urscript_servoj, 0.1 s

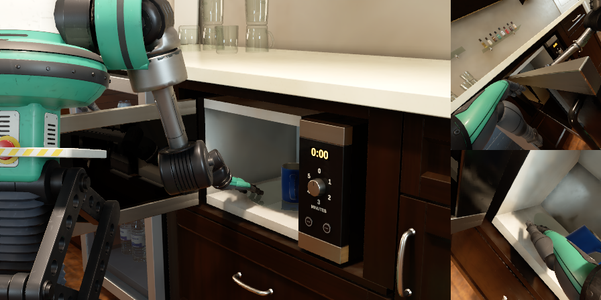R joints 18 12 -5 79 -16 -42 43, 580 -315 -19, 17 -5 -99, 89 -43 17, 29, tips 55 104 74, 26 141 101, 7 154 101, -18 144 98, -40 123 85. L joints 26 32 -15 109 88 -67 -56, 486 74 234, 11 -47 -87, -19 85 -49, 96, tips 15 12 123, 21 -106 124, 4 -106 125, -13 -107 122, -28 -104 102. Torso joints 149. Camera -982 -502 536, 96 13 -23, 12 -99 -2
servoj([0.3147, 0.2117, -0.0819, 1.3771, -0.2877, -0.7275, 0.7573]) # right
rq_move(179) # right
set_thumb([0.055, 0.104, 0.074]) # right
set_index([0.026, 0.141, 0.101]) # right
set_middle([0.007, 0.154, 0.101]) # right
set_ring([-0.018, 0.144, 0.098]) # right
set_little([-0.040, 0.123, 0.085]) # right
servoj([0.4506, 0.5573, -0.2640, 1.8951, 1.5408, -1.1703, -0.9807]) # left
rq_move(0) # left
set_thumb([0.015, 0.012, 0.123]) # left
set_index([0.021, -0.106, 0.124]) # left
set_middle([0.004, -0.106, 0.125]) # left
set_ring([-0.013, -0.107, 0.122]) # left
set_little([-0.028, -0.104, 0.102]) # left
set_torso([0.149])

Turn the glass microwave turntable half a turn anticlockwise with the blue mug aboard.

servoj([0.2109, 0.2140, -0.0549, 1.4857, -0.2900, -0.7659, 0.7684]) # right
rq_move(184) # right
set_thumb([0.056, 0.104, 0.075]) # right
set_index([0.027, 0.143, 0.097]) # right
set_middle([0.002, 0.149, 0.107]) # right
set_ring([-0.018, 0.143, 0.099]) # right
servoj([0.4526, 0.5568, -0.2651, 1.8946, 1.5390, -1.1703, -0.9790]) # left
